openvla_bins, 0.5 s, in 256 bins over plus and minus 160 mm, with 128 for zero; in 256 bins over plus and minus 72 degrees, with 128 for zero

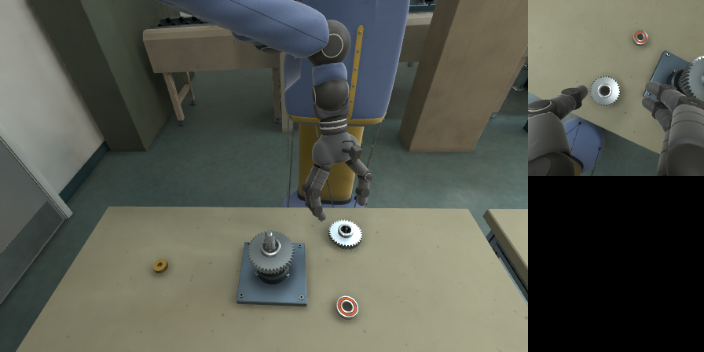R 186 68 685, 16 94 29, -95 23 -22, 95, tips 0 -60 177, 15 59 178, -15 58 178. Base. Camera 649, -7 -74 -67

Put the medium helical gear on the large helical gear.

146 142 154 124 127 127 160 128 128 128 128 128 128 128 128 128 128 128 128
